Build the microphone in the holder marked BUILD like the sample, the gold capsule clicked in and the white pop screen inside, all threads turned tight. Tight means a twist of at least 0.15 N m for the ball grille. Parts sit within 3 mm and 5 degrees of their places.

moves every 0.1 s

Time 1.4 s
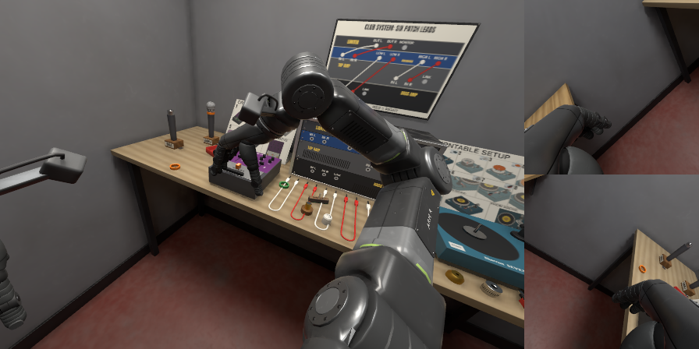C529 R493554335501600500417500555096t515488623i521606624m504606625r487607622l472604602e583540334 L427569284500600500583500445096t515512623i521394624m504394625r487393622l472396602e402528205 E443525

R500499499 L500499499
R500496498 L500497499
R501490498e503490497 L501490498e500502503
R501482498e506479494 L501482498e500501504
R501476498501500501500e508470492 L501476498501500501500e502497504
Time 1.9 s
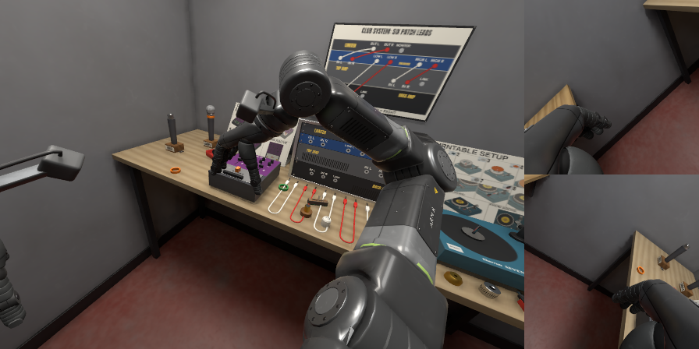C529 R491553336500600500417500555096t515488623i521606624m504606625r487607622l472604602e582539333 L425568285500600500583500445096t515512623i521394624m504394625r487393622l472396602e400532207 E443525

R501472498e508464490 L501472498e503492503
R500472498e506464492 L501472498e504488502
R500474498e505467494 L500475499e504487501
R499475499e504468495 L499476499e504486501
R499474500e504468494 L499475499e504485501
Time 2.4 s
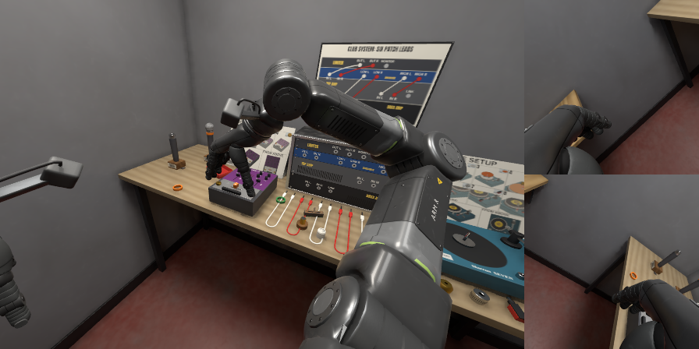C527 R485554340500600501416500555096t515488623i521606624m504606625r487607622l472604602e579535333 L419569289499600500583501445096t515512623i521394624m504394625r487393622l472396602e396541211 E443525

R499476500e503470495 L499476499e504486501
R499478499500500500500e502473497 L499479499e504487502
R499478499e502473498 L499479500e504487502
R498477499e502472497 L499477500e504487503
R498478500e501473497 L499478500500500499500e503489503
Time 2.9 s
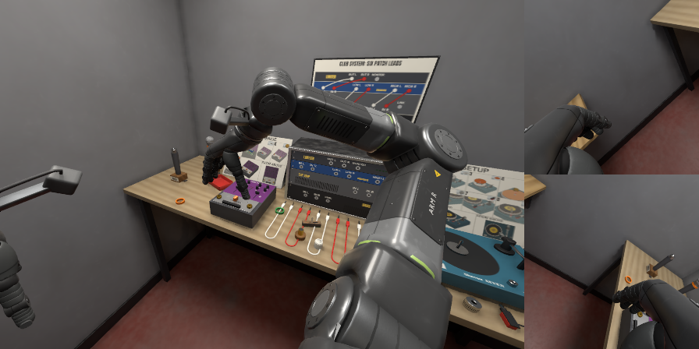C526 R481555343500600500416500555096t515488623i521606624m504606625r487607622l472604602e576531334 L415570291499600500584501445096t515512623i521394624m504394625r487393622l472396602e394545214 E443525

R499480499e501476498 L499481499e503493504
R499484499e501479500 L499486499e502496504
R499491499500500500500e501488501 L499492499e502503505
Le501506504
hold
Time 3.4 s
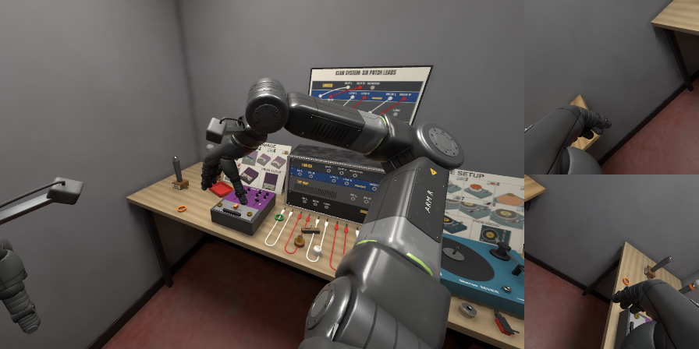C526 R479558344500600500416500555096t515488623i521606624m504606625r487607622l472604602e575531335 L413573293500600500583500445096t515512623i521394624m504394625r487393622l472396602e392553217 E443525

hold
hold
hold
hold
Rr500498500
Ri501500500m501500500r500475500l501490505
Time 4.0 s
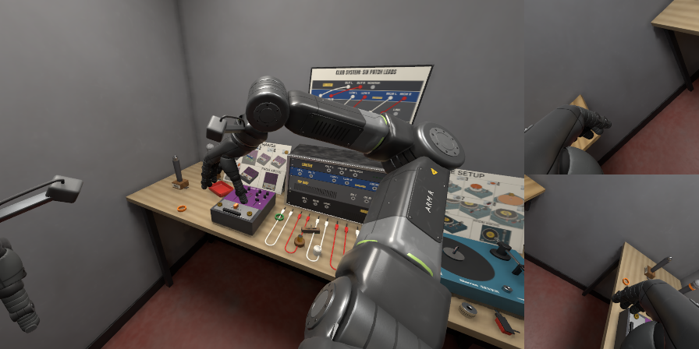C526 R479558344500600500416500555096t515488623i521606624m504606625r487604622l472604602e575531335 L413572293500600500583500445096t515512623i521394624m504394625r487393622l472396602e393553217 E443525

Ri502500500m502500500r501445484l504460505
Ri502500500r502442458l507438483
Rr502464448l506450456
Rr501489468l503478457
Rl500499478
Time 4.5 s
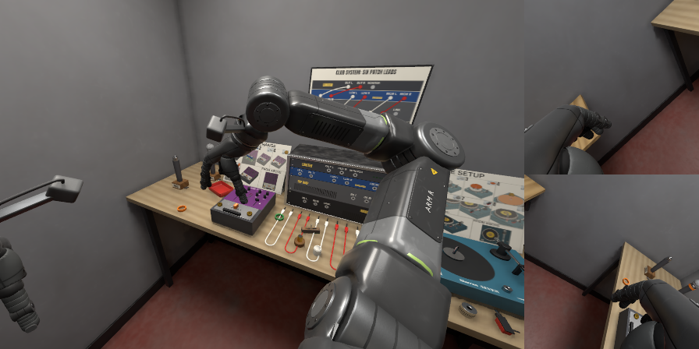C526 R479558344500600500416500555096t515488623i523606624m506606625r490540572l479537568e575531335 L413572293500600500583500445096t515512623i521394624m504394625r487393622l472396602e393553217 E443525

Rr501500498l500501494
R500500499t500503501i500494501m500497500r501501495l500501496
R501506501500501499500t500509501i500488501m500491500
R504514503t500512501i500486501m500488500r500500497
R510521508500503500500t500512500i501488500m500488500
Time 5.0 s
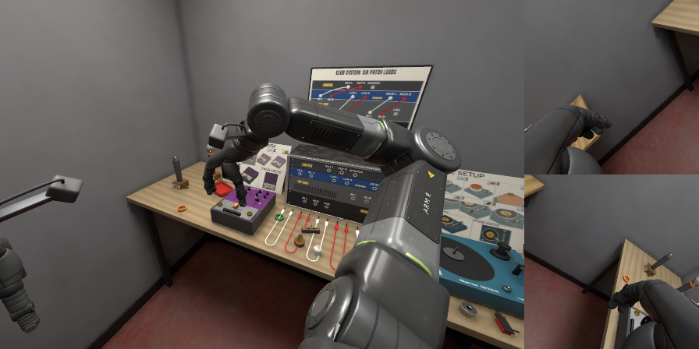C526 R480562346501600500417501556080t515499624i523591626m506596625r490540566l478539560e575533336 L413572293500600500583500445096t515512623i521394624m504394625r487393622l472396602e393553217 E443525

R515525512500504500500t500511500i501489500m500488500e512537506
R518526515500505500500t500511500i500496500m500488500e518520492
R520524516500505500500t500507500i500496500m500495500e524501479
R523524517500506500500t500501500i499500500
R528527521500507499500t500513499i499492499m500494499r500500499l500500499
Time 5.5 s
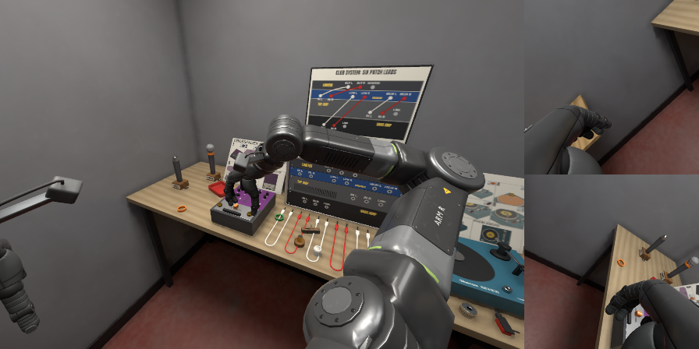C526 R490575354500600499423500563059t515510624i523583626m506585625r490540566l478539560e584541331 L413573292500600500583500445096t515512623i521394624m504394625r487393622l472396602e392553217 E443525

R532531525501508499500t500502500i500498500m501497500r499500500l501500500
R534533528501508500500t501513499i500493500m500493499r500500499l501500499
R534532528500508500500t500495500i501502500m500501500r500500501l501500500
R535532529500508500500
R535531529501508499500i500504500l500500501
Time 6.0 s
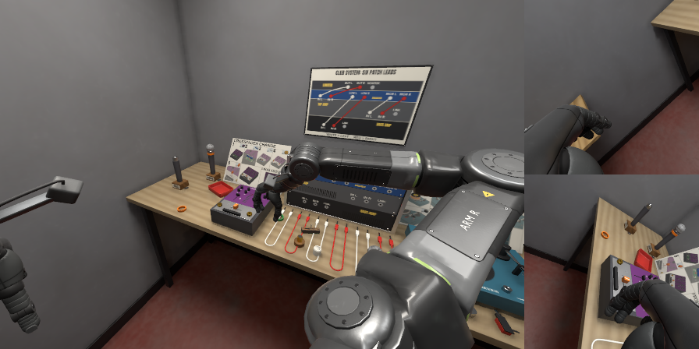C526 R507592369500600499432500573053t515513624i524581625m506581625r490540566l479539559e594537317 L413573293500600500583500445096t515512623i521394624m504394625r487393622l472396602e392553217 E443525

R534531528501508499500
R534530528500508500500
R534531529500508500500
R534531529500508500500
R533532528501508499500
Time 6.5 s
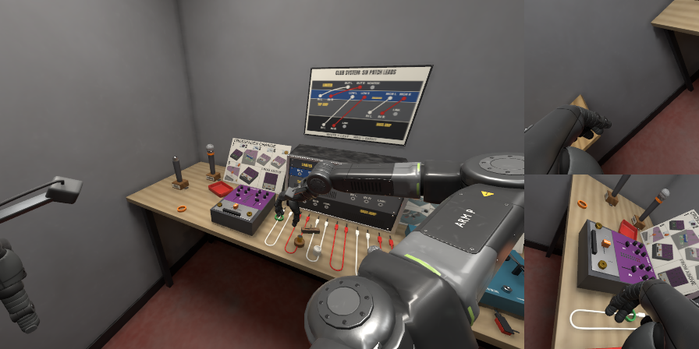C526 R525608384500600499443501582055t515511624i523582625m506581625r490540566l479539560e595537314 L413572293500600500583500445096t515512623i521394624m504394625r487393622l472396602e392553217 E443525

R532533527501508499500
R530533525501507499500e498511509
R528533523500507500500
R522529518500506500500
R515525513501505500500
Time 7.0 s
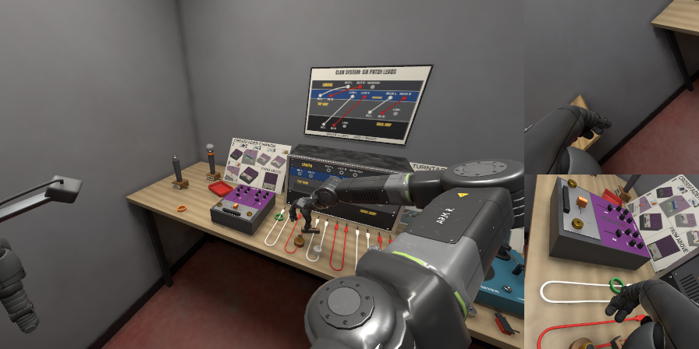C526 R539625395500600499453501588055t515511624i523582625m506581625r490540566l479539560e594541318 L413572292500600500583500445096t515512623i521394624m504394625r487393622l472396602e392553217 E443525

R508519507501503500500
R503513503500502500500
hold
R500501499
R499499499
hold
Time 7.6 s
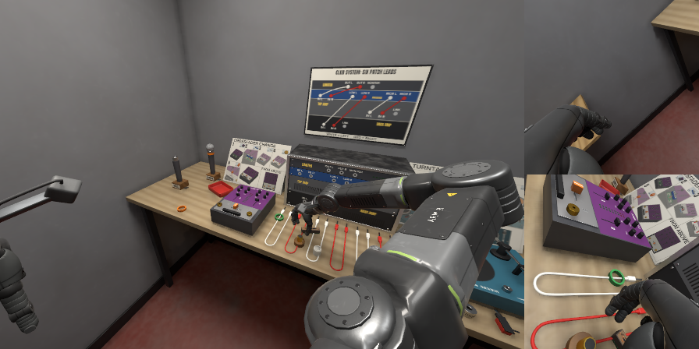C526 R541630397500600499455501589055t515511624i523582625m506581625r490540566l479539560e593543321 L413572292500600500583500445096t515512623i521394624m504394625r487393622l472396602e392553217 E443525

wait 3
R498498499
hold
hold
Rt500502500
R499504499501500500500t500507500i500495500m500496500
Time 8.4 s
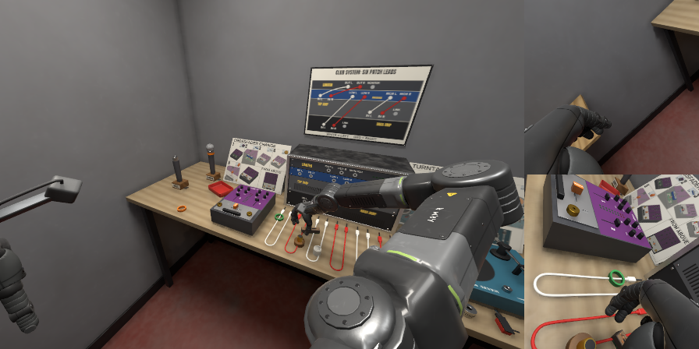C526 R541629397500600499455501589055t515512624i523582625m506581625r490540566l479539560e593543321 L413572292500600500583500445096t515512623i521394624m504394625r487393622l472396602e392553217 E443525

R499510499t500506500
R499518499t500505500i500495500m500496500
R499521500t500504500i500495500m500496500
R499522499i500495500m500496500
R499519499t500503500i500495500m500496500
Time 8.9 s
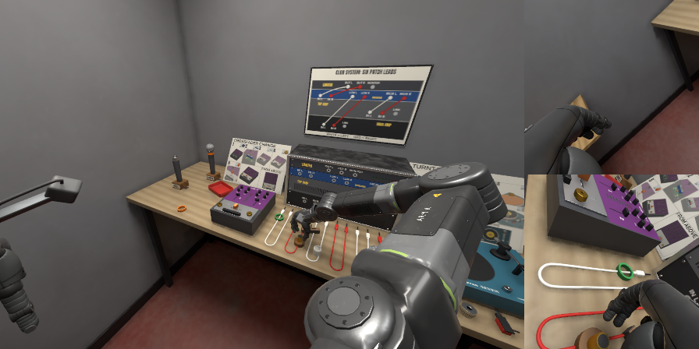C526 R541639397500600500455500589039t515520624i523573625m506574625r490540566l479539560e591546324 L413572292500600500583500445096t515512623i521394624m504394625r487393622l472396602e392553217 E443525

R500513499t500503500i500495500m500496500
R499507499t500504500i500495500m500496500
R499502499i500495500m500496500
Rt500504500i500495500m500496500
Rt500504500i500495500m500496500
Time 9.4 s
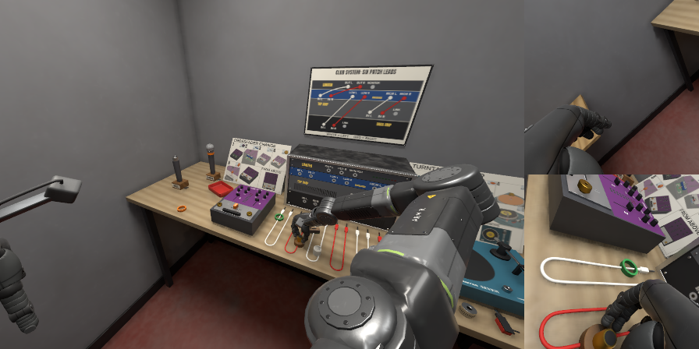C526 R541643397500600500455500589026t515525624i523565626m506568625r490540566l479539560e590547326 L413572292500600500583500445096t515512623i521394624m504394625r487393622l472396602e392553217 E443525

Rt500504500i500495500m500496500
Rt500504500i500495500m500496500
Rt499504500i500495500m500496500
Rt499499500m500496501
Rt500499500i500500499m500496501
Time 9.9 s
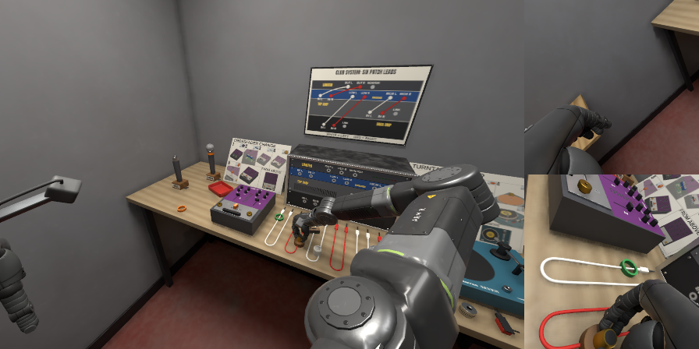C526 R541642397500600500455500589019t515527625i524560626m506562626r490540566l479539560e590547326 L413572292500600500584500445096t515512623i521394624m504394625r487393622l472396602e392553217 E443525

Rm500495500
R499498499m500494500
R499492499m500497500
R496485498t500508499i500498500m500498499r500500499l500500499
R485482492501498499500t500512497i499497499m500498497r500500497l500500497
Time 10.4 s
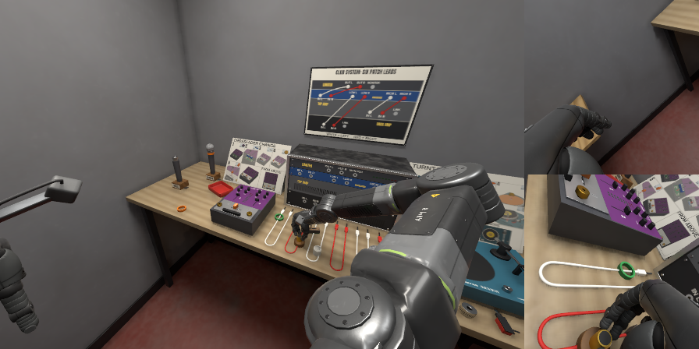C526 R540639397500600500455500589016t515528625i524561625m506557626r490540566l479539559e591546325 L413572292500600500583500445096t515512623i521394624m504394625r487393622l472396602e392553217 E443525

R472483486500495500500t500508498
R459483480500492500500t501507498i499495498m500497498r500500497l501500497
R453484478500490500500t501507498i499494498m500496498r500500497e499507504
R448484476500489500500t501509498r500500497l501501498
R448485475500489500500t501510497i499494498m500496498r500500497l500500498
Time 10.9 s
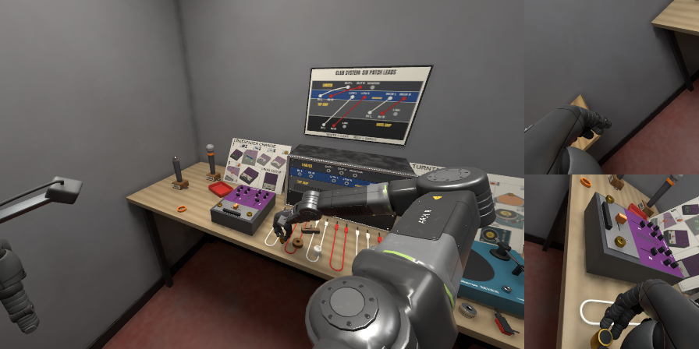C526 R519632387500600500442500581015t515529624i524561625m506557624r490540561l479540555e591548326 L413573292500600500584500445096t515512623i521394624m504394625r487393622l472396602e392553217 E443525

R447486474500488500500i499493498r500500497l500500498
R447486474500488500500t501511497l500500498
R448487475500489500500r500501498l500501498
R448487475500489500500
R448488475500489501500
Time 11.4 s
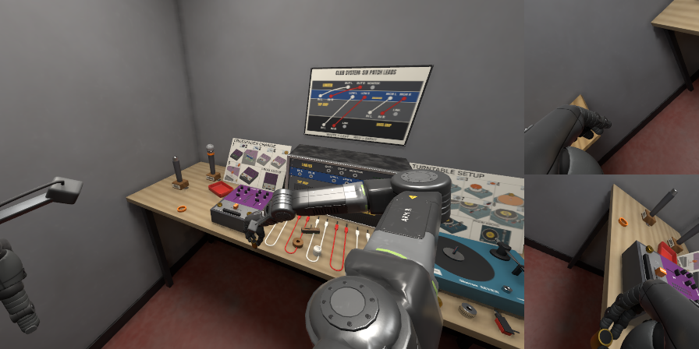C526 R495626375501600501428500570014t514530624i524561625m506557624r490541558l479541552e583553335 L413573292500600500583500445096t515512623i521394624m504394625r487393622l472396602e392553217 E443525

R448488474500488501500t502511497m500495498r499501499l500501499
R448488474500489500500i499493498
R448488474500489500500t502512497r500501499l500501499
R448489475500489500500i498492498r500501499
R449490475500489500500
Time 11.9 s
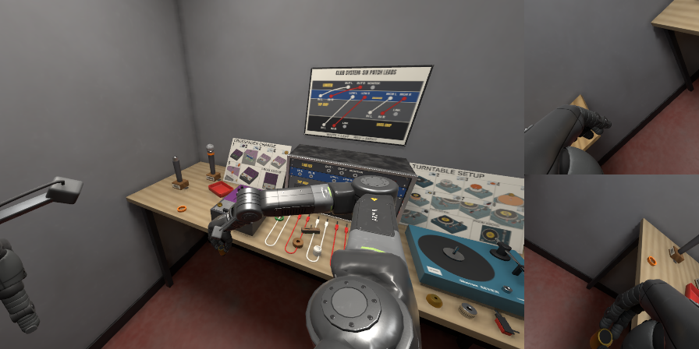C526 R467620362500600501415500552014t515530624i524561625m507557625r490542556l478542551e568563347 L413573293500600500584500445096t515512623i521394624m504394625r487393622l472396602e392553217 E443525

R448490474500489500500
R447490473500488500500
R448490474500488501500e451512515
R448491474500489501500t501508498i499494497m499497499r500501499
R449492475500489500500
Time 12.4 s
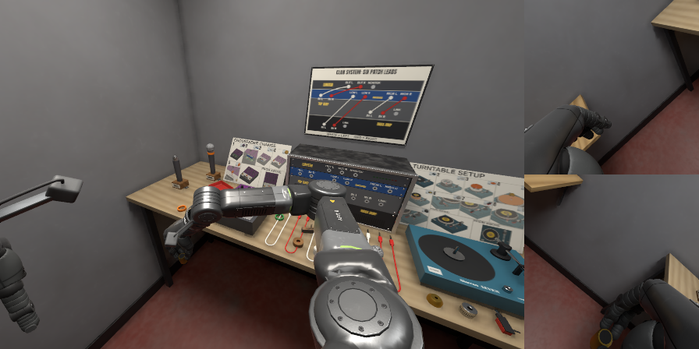C526 R443616350500600500407500536014t515530624i523561625m506557625r490542556l478542551e543571355 L413572292500600500584500445096t515512623i521394624m504394625r487393622l472396602e393553217 E443525

R449493474500489500500t502509498i499493498
R450493474501489501500
R453494475501490501500
R460496479500491501500t501511497
R468497483500493500500t501512497i499492497
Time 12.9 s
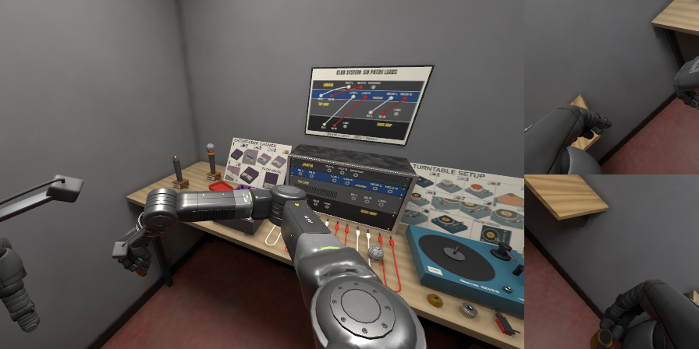C526 R417614338500600500401500517014t515530624i524561625m506556625r490543556l478542551e518575356 L413572293500600500584500445096t515512623i521394624m504394625r487393622l472396602e393553217 E443525

R478498488500495500500
R486498492t502513497i498491497m500496499
R494499496500499501500
Ri498490497
hold
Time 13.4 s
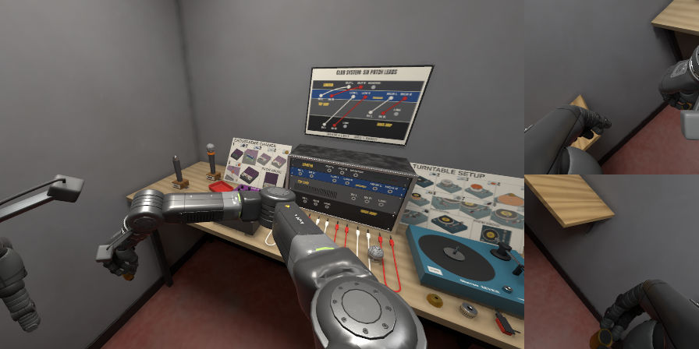C526 R412614335500600500401500514014t515530624i523561625m506556625r490543556l478542551e511576354 L413572293500600500583500445096t515512623i521394624m504394625r487393622l472396602e393553217 E443525

hold
R500498498
hold
R501498498
R501498497
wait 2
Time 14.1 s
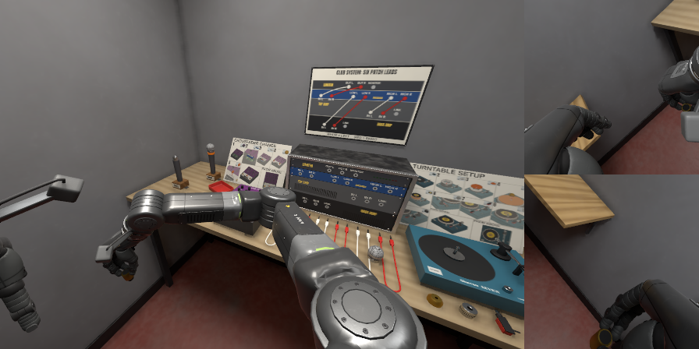C526 R412613335500600500401500514014t515530624i524560625m506556625r490543556l478542551e511576354 L413572293500600500583500445096t515512623i521394624m504394625r487393622l472396602e393553217 E443525

hold
B501500499
B505498498
B511496495
B517494492
B522492490
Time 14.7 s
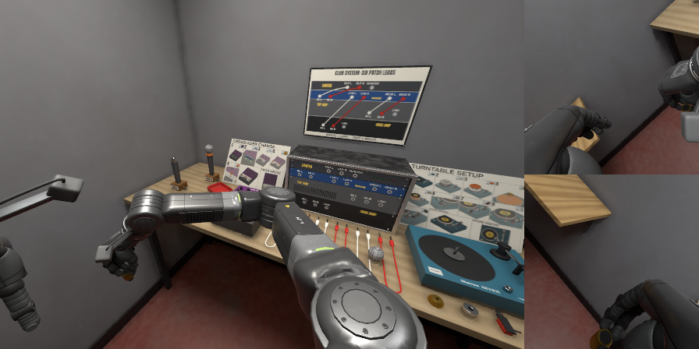C525 R412613335499600500401499514014t515530624i524560625m506556625r490543556l478542551e510576355 L413572293500600500584500445096t515512623i521394624m504394625r487393622l472396602e392553218 E443525

Rt501514496m500498499 B528490487
B533488485
B539486482
R500499500 B543484481
B547483478
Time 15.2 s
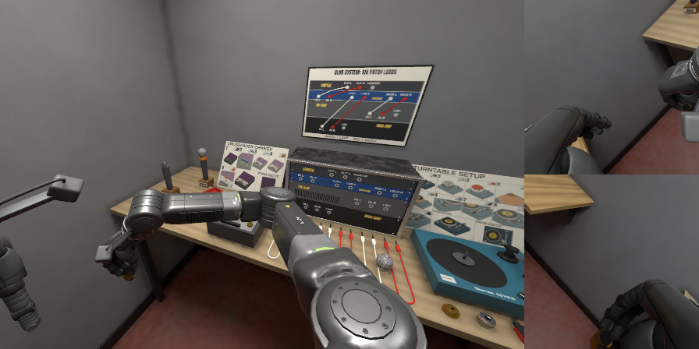C525 R412613335500600500401500514014t514530624i524560625m506557625r490543556l478542551e511576355 L413572293500600500584500445096t515512623i521394624m504394625r487393622l472396602e393553218 E443525

B551482477
B555480474
B557478473
B560477472
B563476471
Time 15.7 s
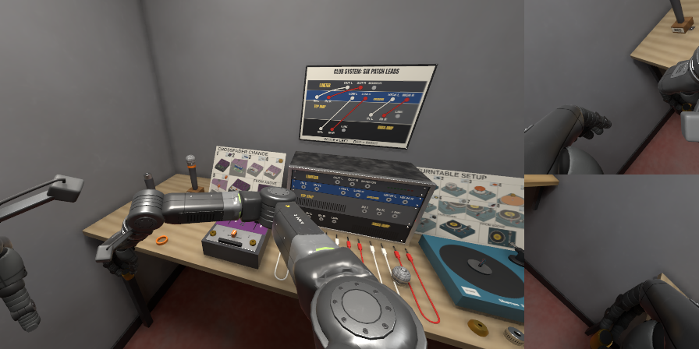C525 R412613335500600500401500514014t514530624i524560625m506557625r490543556l478542551e511576355 L413572293500600500583500445096t515512623i521394624m504394625r487393622l472396602e393553218 E443525

Rt503513496i498489496 B565476470
B566475469
B566475469
B567475469
B566475470
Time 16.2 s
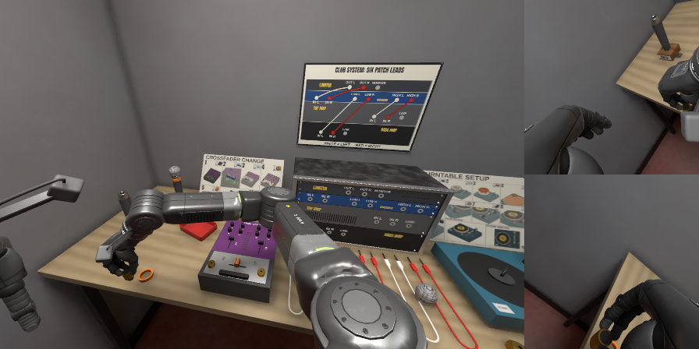C526 R412614335500600500401500514014t514530624i524560625m506557625r490543556l478542551e511575354 L413572293500600500584500445096t515512623i521394624m504394625r487393622l472396602e394553217 E443525

B566475470
B563476471
B562477471
B559478472
B557479474
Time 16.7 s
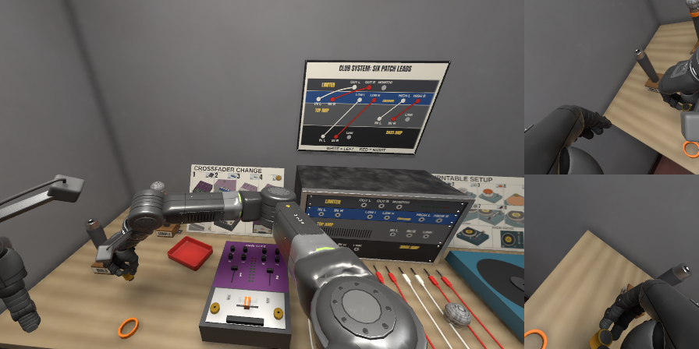C526 R412613335500600500401500514014t514530624i524560625m506557625r490543556l478542551e511575354 L414572292500600500583500445096t515512623i521394624m504394625r487393622l472396602e393553217 E443525

B552481476
B549482477
B544483479
B541485481
B536487484
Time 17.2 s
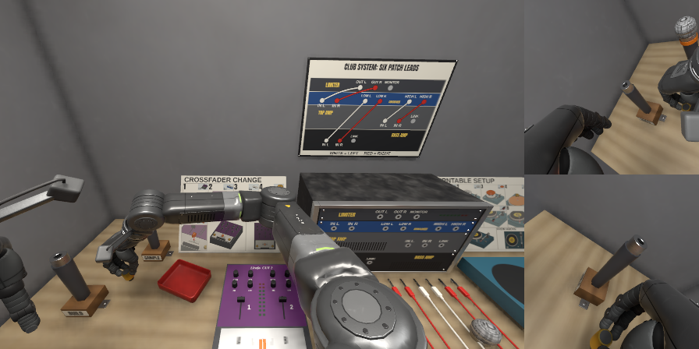C526 R412613335500600500401500514014t514530624i524560625m506557625r490543556l478542551e512575354 L414572292500600500583500445096t515512623i521394624m504394625r487393622l472396602e394553217 E443525

B531489486
L500499497500500500500 B526491488
B519493491
B513495494
R502498497501500500500 L502498497 B508497497
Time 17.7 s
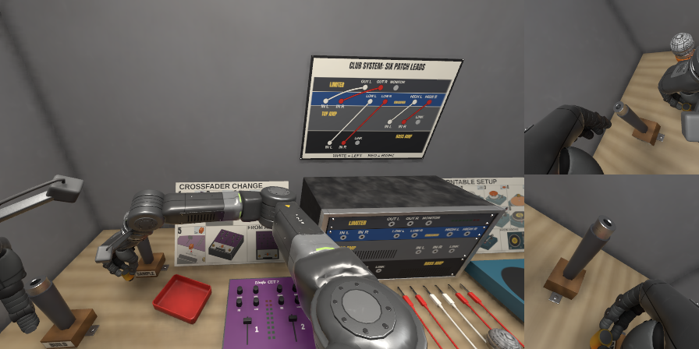C526 R413614334500600500401500514014t514530624i524560625m506557625r490543556l478542551e512575354 L414572292500600500583499445096t515512623i521394624m504394625r487393622l472396602e394553216 E444525

hold
hold
hold
hold
hold
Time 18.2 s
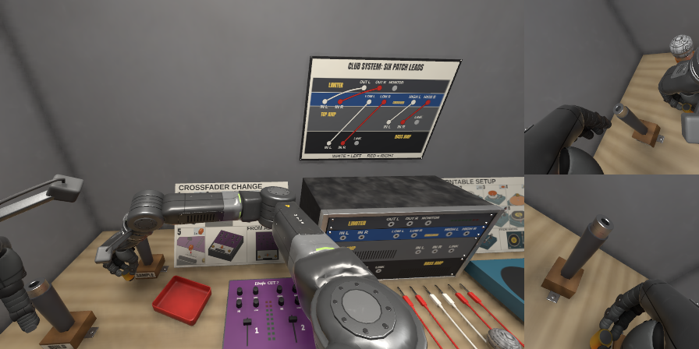C526 R412613335500600501401500514014t514530624i524560625m506557625r490543556l478542551e511575355 L413572293500600500583500445096t515512623i521394624m504394625r487393622l472396602e393553217 E443525

hold
E513506
E538517
E573532
E605546
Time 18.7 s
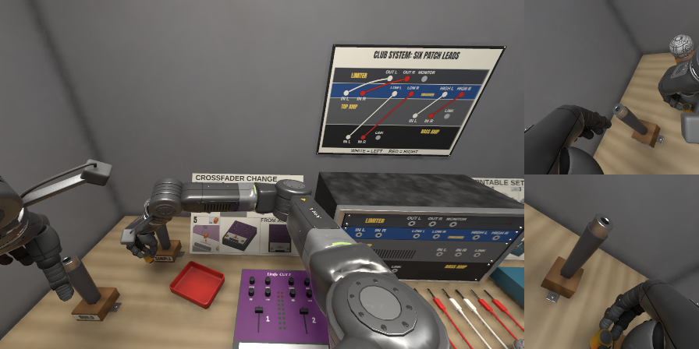C528 R421613342500600501402500521014t514530624i524560625m506557625r490543556l478542551e521575353 L419571299500600500579500439096t515512623i521394624m504394625r487393622l472396602e393552226 E448527

E629556
E639560
E634558
E613549
E580535
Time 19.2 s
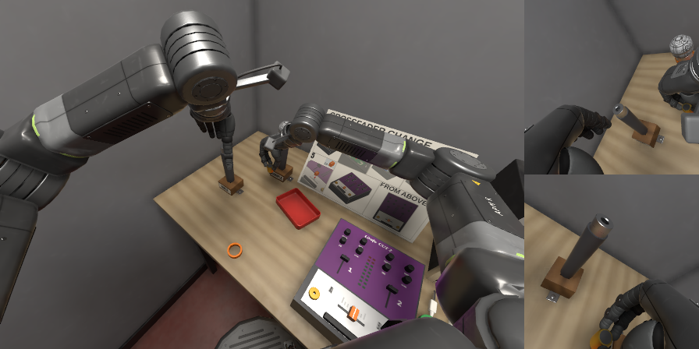C546 R516606368500600501441500580014t514530624i524560625m506557625r490543556l478542551e599568311 L486565338500600500519500402096t515512623i521394624m504394625r487393622l472396602e418545299 E489545

hold
hold
hold
hold
hold
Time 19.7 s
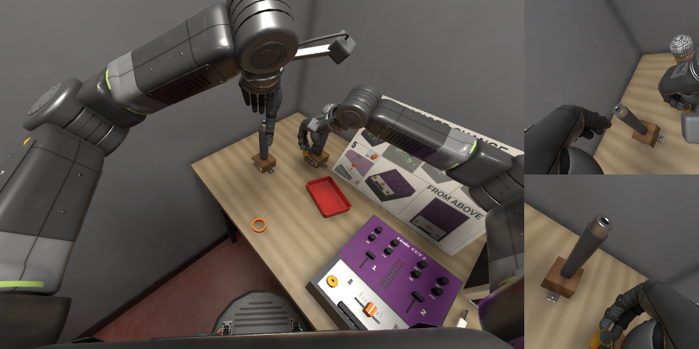C550 R537604365500600501454500589014t514530624i524560625m506557625r490543556l478542551e610566296 L503563339500600500504500400096t515512623i521394624m504394625r487393622l472396602e430544312 E498549

Rt504513497
hold
hold
Li501500500r500507501l500501501
Li502500500m501500500r500533498l502518507
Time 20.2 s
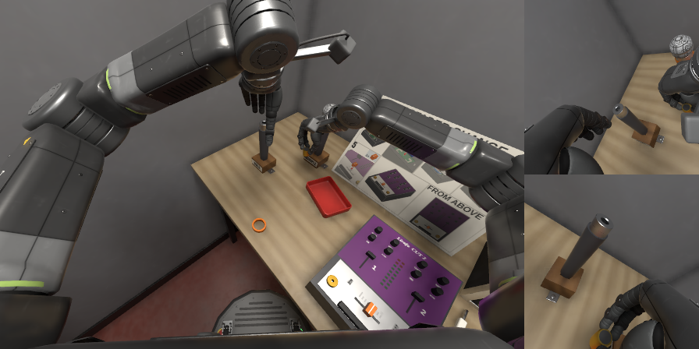C550 R537604365500600501454500589014t516530624i524560625m506556625r490543556l478542551e610566296 L503563339500600500503500400096t515512623i522395624m504394625r487399622l472397603e430544312 E498549

Lm502500500r502561474l505549500
Li502500500r502553453l507562474
Lr504528453l505542452
Lr502506474l503514463
Rt502513496 Lr500501492l500498483
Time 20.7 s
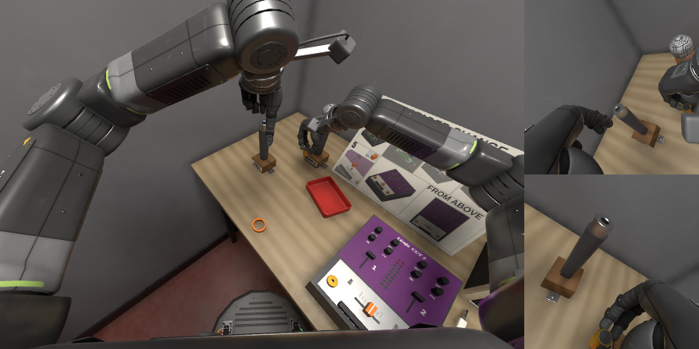C550 R537604365500600501454500589014t516530624i524560625m506556625r490543556l478542551e610566296 L503563339500600500504500400096t515512623i524395624m506394625r490460570l479462564e430544312 E498549

Lr500500495l500498494
L499503499500501500500t500495501i500508501m500505500
L499511498500503500500t500490501m500511500e492498499
L498521497500508500500t500492501i500507500m500511500e483497496
L497529496500514500500t500494500i500505500m500505500e477501495
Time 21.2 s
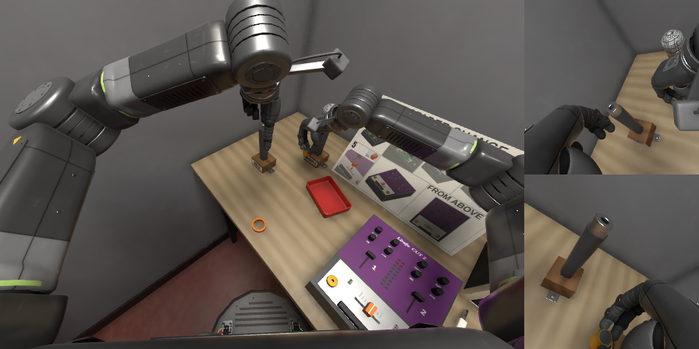C550 R537604365500600501454500589014t515530624i524560625m506556625r490543556l478542551e610567296 L503569339500600500496500400084t515503624i524404625m506405625r490460566l478461560e427543311 E498549

L497534494500518499500t500495501i500503500m500502500e476512495
L497538492500520499500t500482501i499509501m500508500r500499498l501500498e476522495
L497536490500520499500t500499500i500501500m500501500r500499500l501500500
L497537488500520500500t500504499i500498500e481533494
L497537486500520500500r500500501
